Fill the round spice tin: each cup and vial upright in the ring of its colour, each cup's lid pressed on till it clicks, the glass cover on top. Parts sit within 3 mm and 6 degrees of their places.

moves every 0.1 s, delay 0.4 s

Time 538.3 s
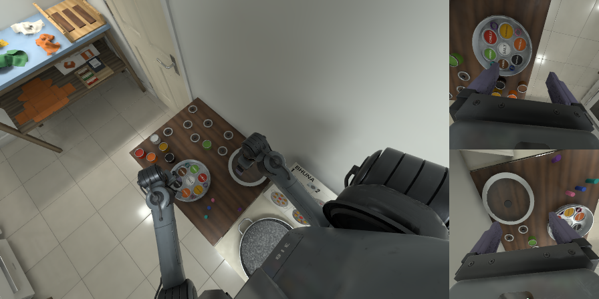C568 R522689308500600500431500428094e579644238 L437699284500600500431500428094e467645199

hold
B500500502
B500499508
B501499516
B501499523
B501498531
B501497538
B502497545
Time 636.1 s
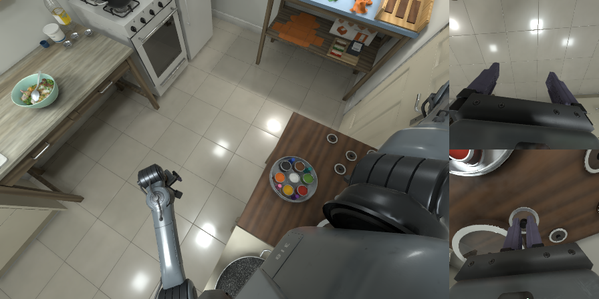C569 R631710271501600500576500565014e630576312 L440698282500600500431500428094e469644197

R451500522
R451500522
R452500523
R452500523
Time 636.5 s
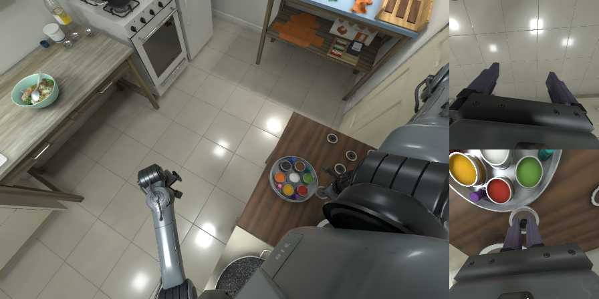C569 R609710281500600500576500565014e626574317 L440698282500600500431500428094e469644197

R452501522
R455502520
R464504517
R474506512
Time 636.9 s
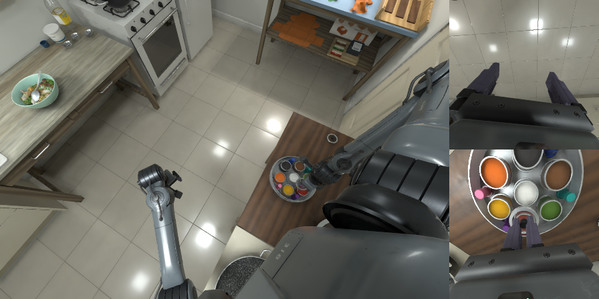C569 R588710291500600500576500565014e625577318 L440698282500600500431500428094e469644197

R486504506
hold
hold
hold
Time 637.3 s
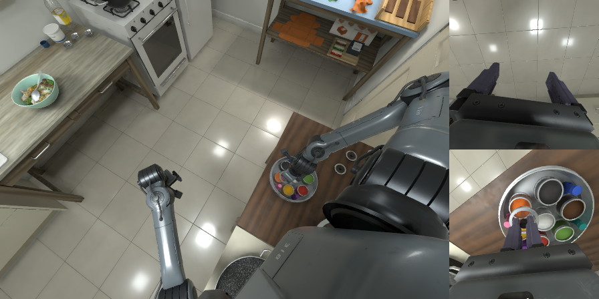C569 R573711298500600500576500565014e624584316 L440698282500600500431500428094e469644197

hold
hold
R501508500
R501514500
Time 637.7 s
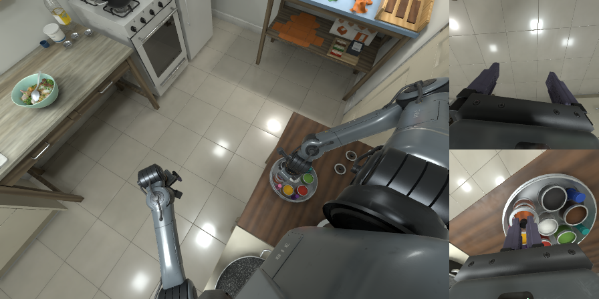C569 R571712299500600500576500565014e623588315 L440698282500600500431500428094e469644197

R500513500
R500509500
hold
R500501500
hold
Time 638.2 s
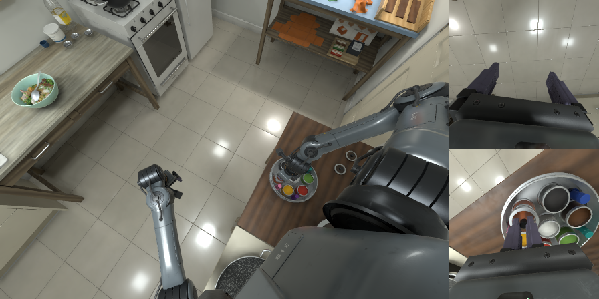C569 R571715299501600499576500565014e623590314 L440698282500600500431500428094e469644197

hold
R500501501
R500503501
R499504500
R499504500
R500508500
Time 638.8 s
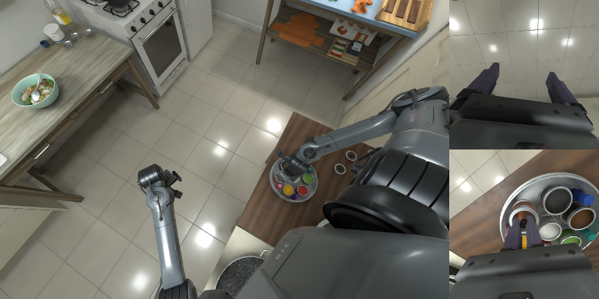C569 R571717299500600500576500565014e623592313 L440698282500600500431500428094e469644197

R500511500
R500510500501500500500
hold
hold
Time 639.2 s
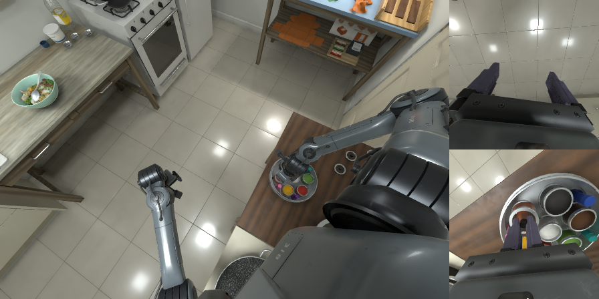C569 R571718299500600499576500565014e623594313 L440698283500600500431500428094e469644197

hold
R500503500
R500501500500500500512
hold
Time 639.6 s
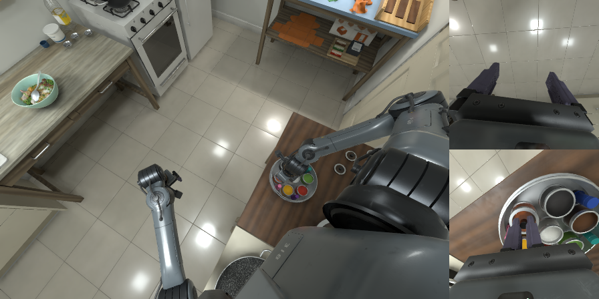C569 R571720299500600500576500565014e623595312 L440698283500600500431500428094e469644197

hold
hold
hold
hold
R500497500
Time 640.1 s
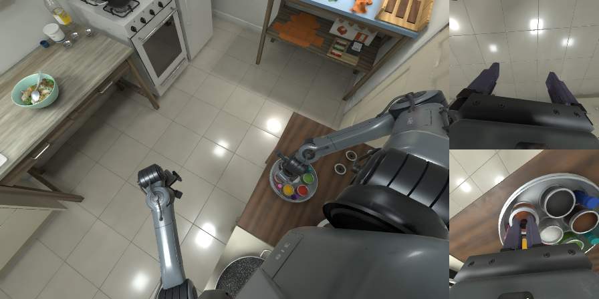C569 R571720299500600500576500565014e623594312 L440698282500600500431500428094e469644197

R500487500
R503478501500500500506
R518478503
R534484505
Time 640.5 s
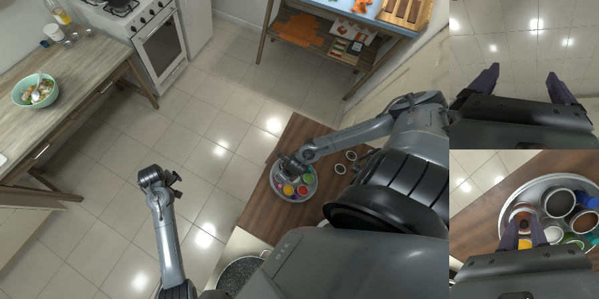C569 R571720299500600500576500565026e623595312 L440698282500600500431500428094e469644197

R545492506
R549498508
R550500508
R550500507
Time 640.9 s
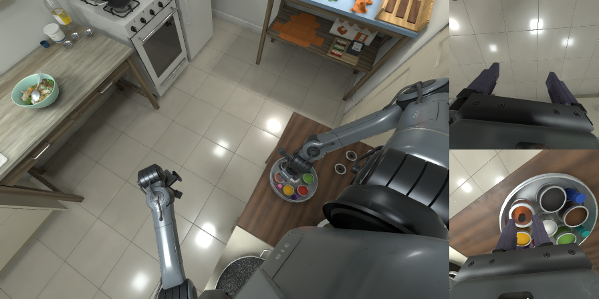C569 R574713300500600500576500565032e624586316 L440698282500600500431500428094e469644197

R550500508
R550500508
R551500507
R551500507
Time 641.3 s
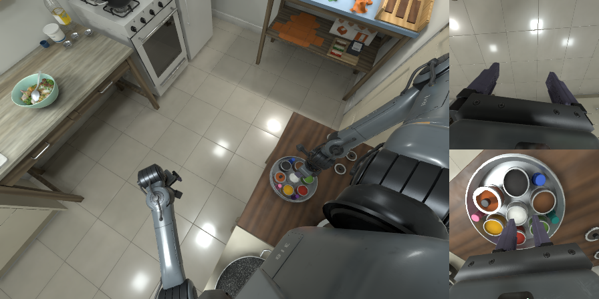C569 R594711303500600500576500565032e623572321 L440698282500600500431500428094e469644197

R550500508
R550500508
R550500507
R549502507
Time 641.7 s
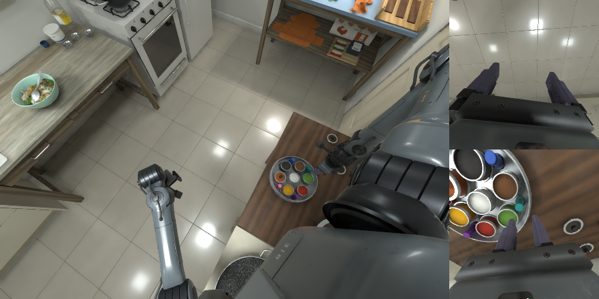C569 R617711306500600500576500565032e621567322 L440698282500600500431500428094e469644197

R544509507
R537517506
R523523503
R509523501
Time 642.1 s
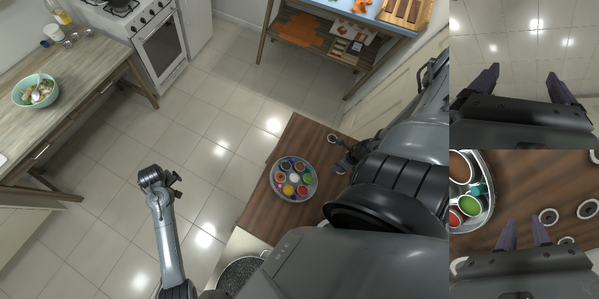C569 R642711310500600499576500565032e624569320 L440698282500600500431500428094e469644197

R502514500
R500504500
R500500501
hold
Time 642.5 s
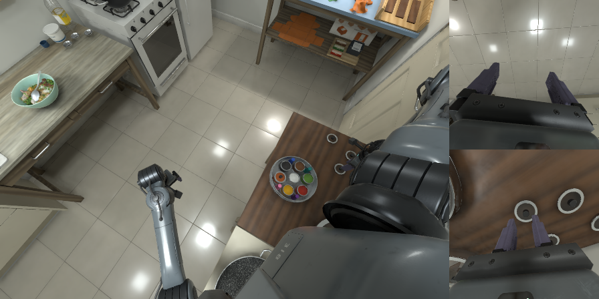C569 R655719312500600500576501565032e628579313 L440698282500600500431500428094e469644197

R500502500
R500510501
R500518501
R499518500
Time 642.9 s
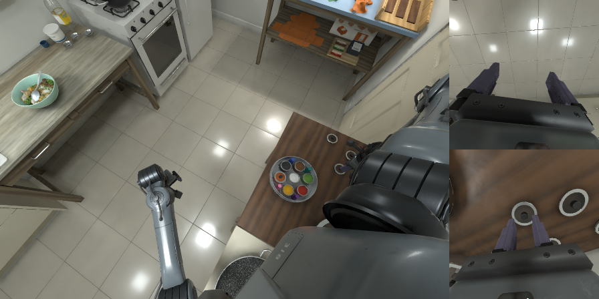C569 R655721312500600500576500565032e629580312 L440698282500600500431500428094e469644197

R500513500500500500476
R501507501
R500504500
hold
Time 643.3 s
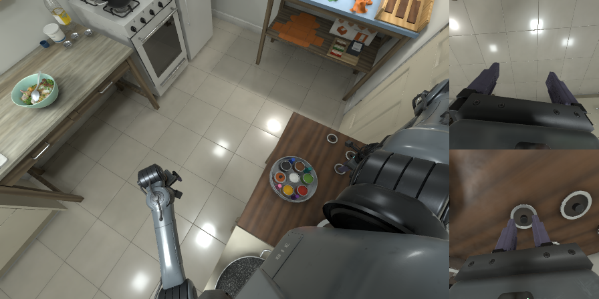C569 R655725312500600500576500565032e629584310 L440698282500600500431500428094e469644197

R500500500
hold
hold
R500500500500500500494
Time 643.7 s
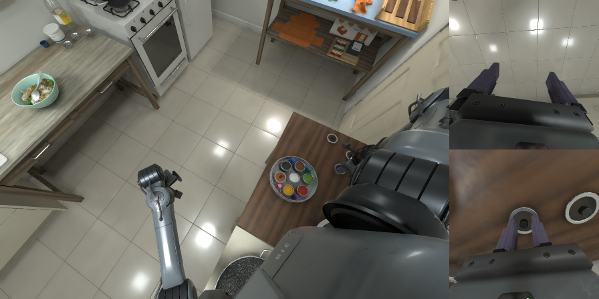C569 R655729312500600500576500565016e630587308 L440698282500600500431500428094e469644197

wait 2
R500487500
R498473499
R491463497
R479461492
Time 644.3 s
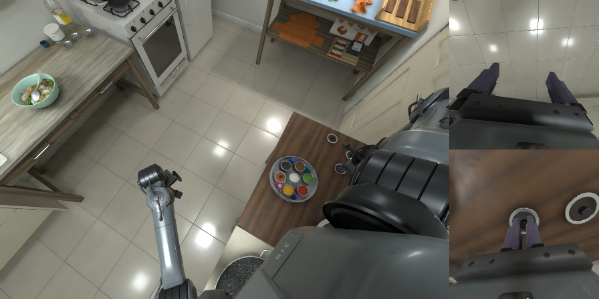C569 R655729312500600500576500565014e630587308 L440698282500600500431500428094e469644197

R466470487
R456482483
R451492480
R449498480
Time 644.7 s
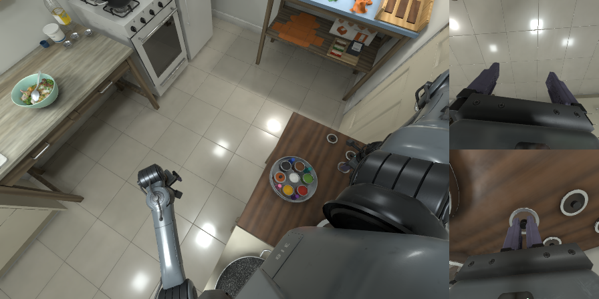C569 R652717311500600500576500565014e628578314 L440698282500600500431500428094e469644197

R449500481
R449500481
R450500480
R450500480
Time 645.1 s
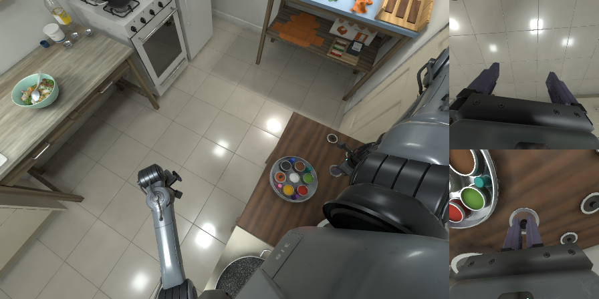C569 R630709303500600500576500565014e622567322 L440698282500600500431500428094e469644197

R449500481
R450501481
R451501481
R454502482
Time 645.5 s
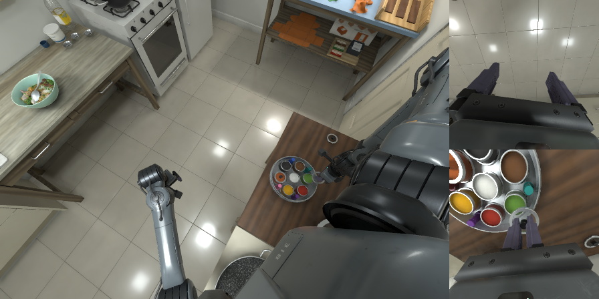C569 R611709295500600500576500565014e622568321 L440698282500600500431500428094e469644197

R462504486
R472506490
R486504495
R496501499
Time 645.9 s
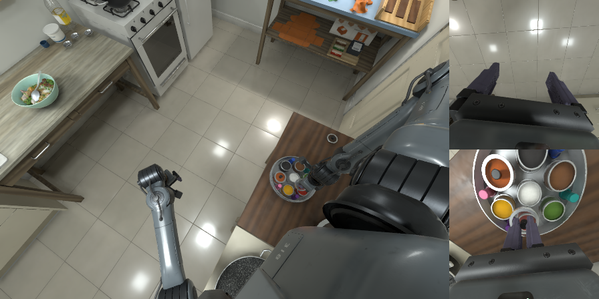C569 R589710287500600500576500565014e625576318 L440698282500600500431500428094e469644197

hold
hold
R500508499
R501515500
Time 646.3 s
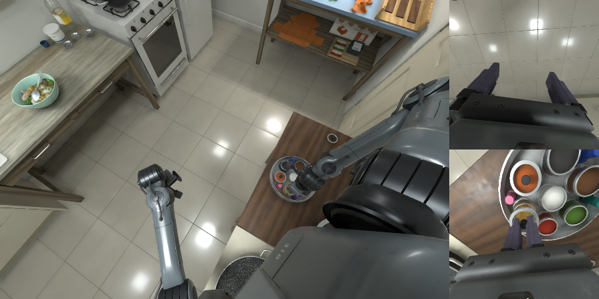C569 R579711283500600500576500565014e626585314 L440698282500600500431500428094e469644197

R500515500
R500510500
R500505500
hold
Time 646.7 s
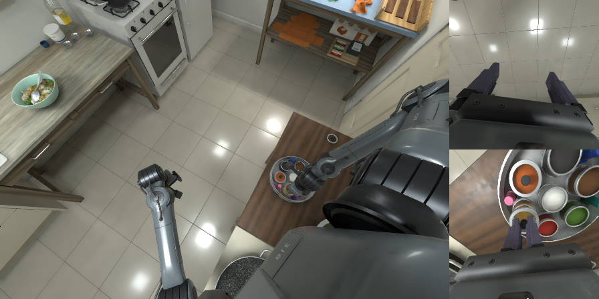C569 R579714283500600500576500565014e626587313 L440698282500600500431500428094e469644197

hold
R500502501
R500503501
R500503501
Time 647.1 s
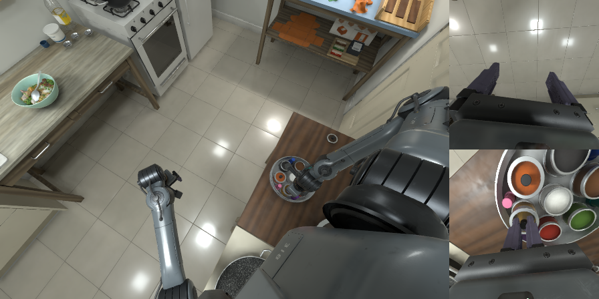C569 R579717283500600500576500565014e626591311 L440698282500600500431500428094e469644197

R500504501
R500508501
R500509499
R500507499
hold
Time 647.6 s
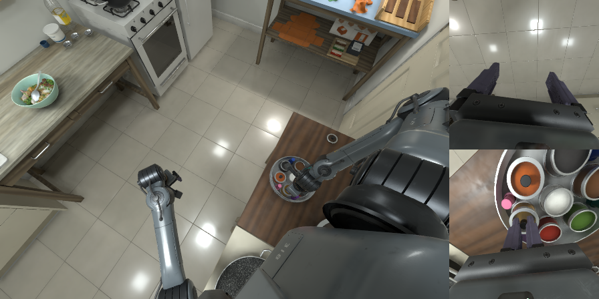C569 R579718284500600500576500565014e626591310 L440698282500600500431500428094e469644197

hold
R500503500
R500501500500500500512
hold
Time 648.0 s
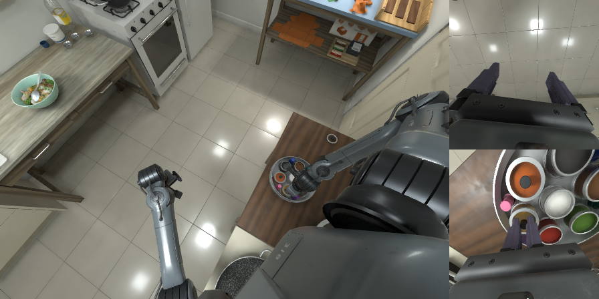C569 R579720284500600500576500565014e626593310 L440698283500600500431500428094e469644197

hold
hold
R501497499
R501486500
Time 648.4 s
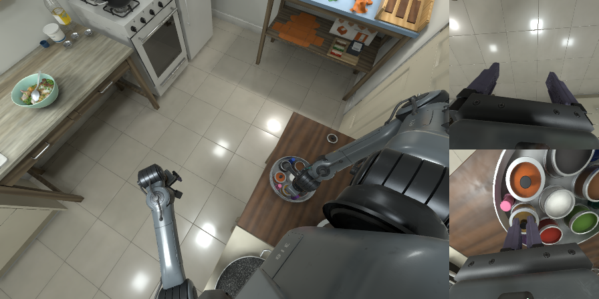C569 R579720284500600500576500565017e626592310 L440698282500600500431500428094e469644197

R504476502501500500505
R519478510
R537486518
R547493523
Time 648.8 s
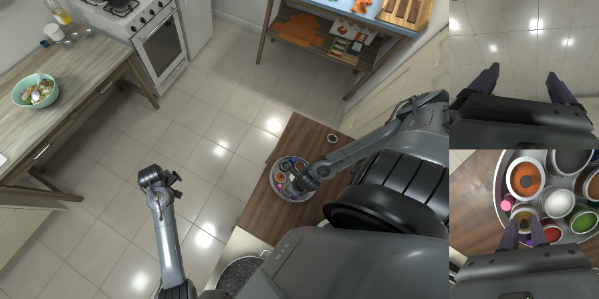C569 R579719283500600500576500565026e626592310 L440698282500600500431500428094e469644197

R549498524
R549500524
R549500524
R549500525
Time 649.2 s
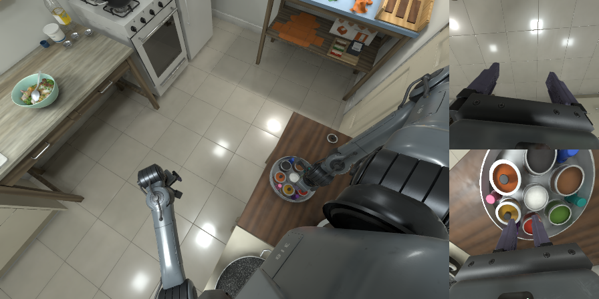C569 R590711289500600501576499565031e625579316 L440698282500600500431500428094e469644197

R549500524
R549500524
R550500524
R549500524
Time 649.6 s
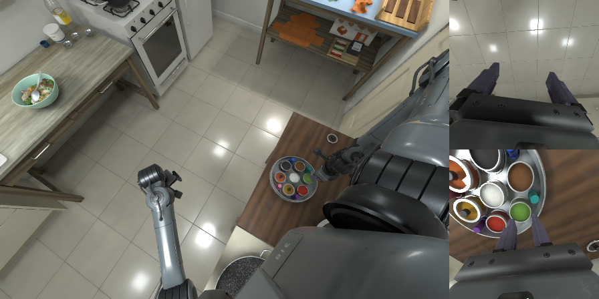C569 R612711300500600500576500565031e623569321 L440698282500600500431500428094e469644197

R549500524
R549500524
R549500525
R549500524
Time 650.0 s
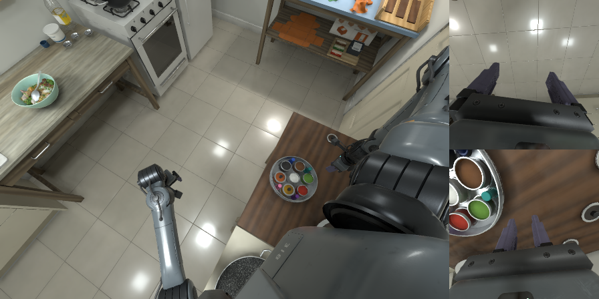C569 R634711311500600500576500565031e622567322 L440698282500600500431500428094e469644197

R549501523
R545508522
R539516520
R525522512
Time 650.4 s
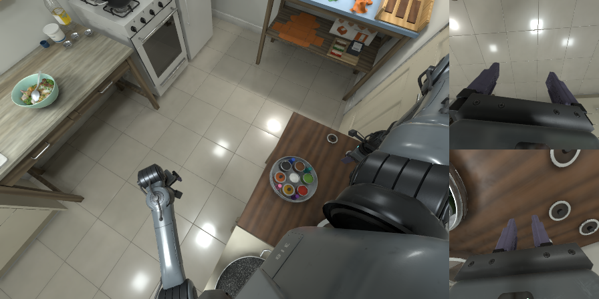C569 R658711323500600500576500565031e625572318 L440698282500600500431500428094e469644197

R511524505
R503517502
R500506501500500499500
hold
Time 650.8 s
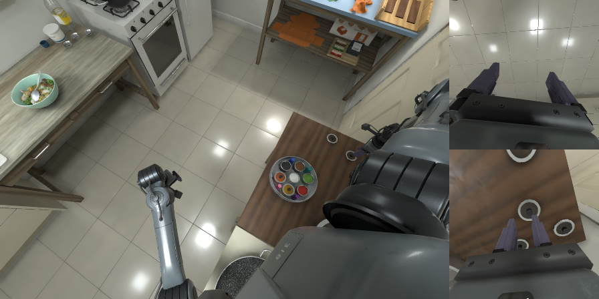C569 R674715330500600500576500565031e629582311 L440698282500600500431500428094e469644197

R500500501
hold
R500502500
R500510501
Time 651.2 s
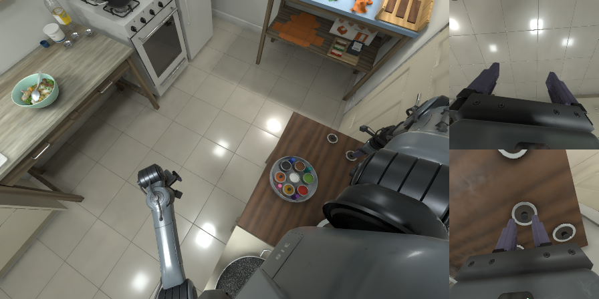C569 R675721331500600500576500565031e630592306 L440698282500600500431500428094e469644197

R500518501
R499519499
R500514500500500500476
R501507500
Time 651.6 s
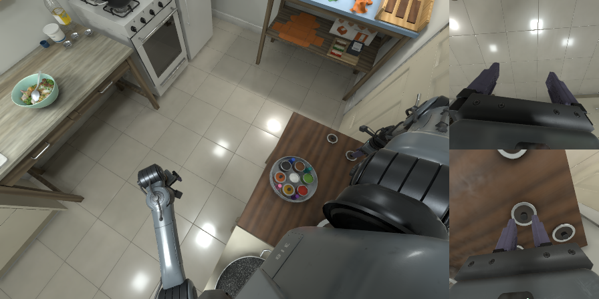C569 R675721331500600500576500565031e630592306 L440698283500600500431500428094e469644197

R500503500
hold
hold
hold
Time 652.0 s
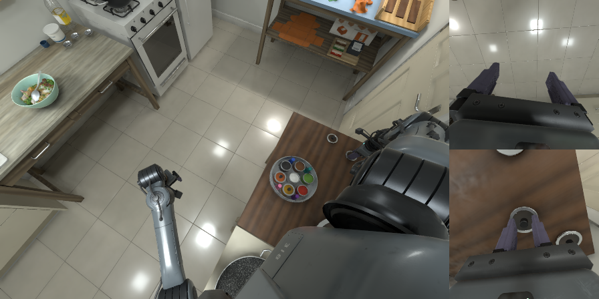C569 R675729331500600500576500565031e627603301 L440698282500600500431500428094e469644197

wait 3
R500487500
R498473500
R491462500
R478461497
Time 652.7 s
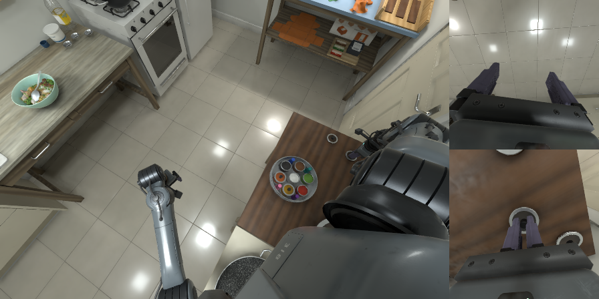C569 R675729331500600500576500565014e627604301 L440698282500600500431500428094e469644197

R463469493
R452481491
R447492490
R446498490
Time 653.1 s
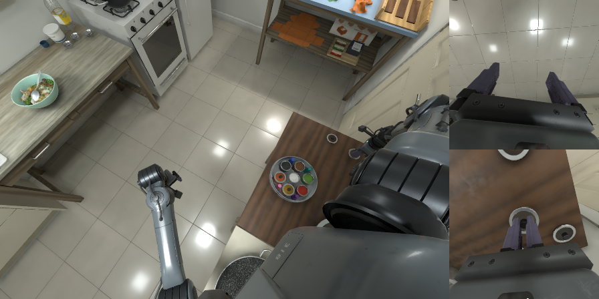C569 R672717331501600500576499565014e629582311 L440698282500600500431500428094e469644197

R445500490
R445500490
R445500491
R446500491
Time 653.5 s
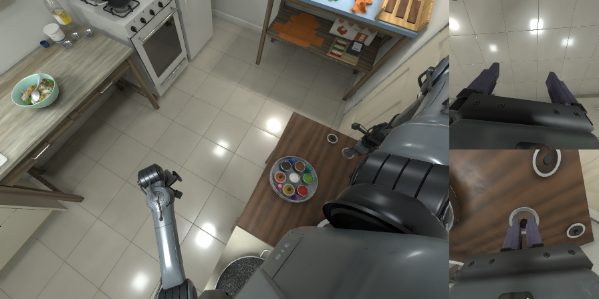C569 R654709328500600500576499565014e624570320 L440698282500600500431500428094e469644197

R446500490
R446500490
R446500491
R445500491
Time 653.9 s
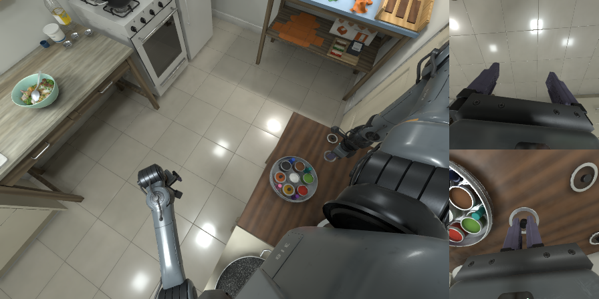C569 R627709323500600500576500565014e620564324 L440698282500600500431500428094e469644197

R446501490
R449502491
R458504493
R469506495
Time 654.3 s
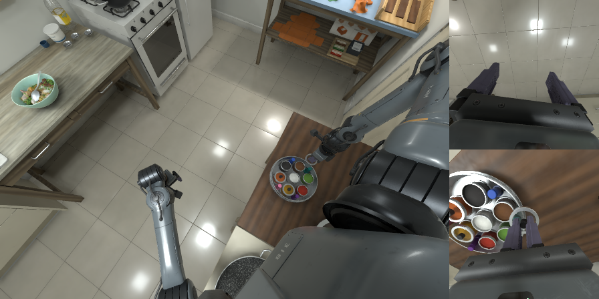C569 R603709319500600500576500565014e620566323 L440698282500600500431500428094e469644197

R483505497
hold
hold
hold
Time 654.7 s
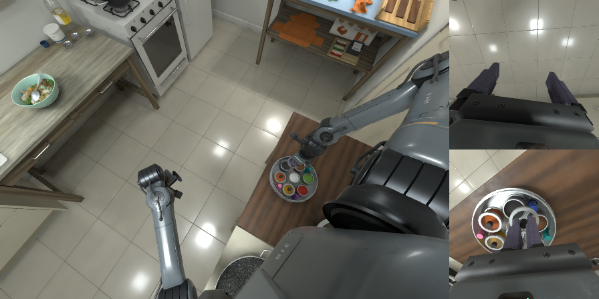C569 R585710315500600500576500565014e622574321 L440698282500600500431500428094e469644197

R500507500
R501514500
R500514499
R500510500
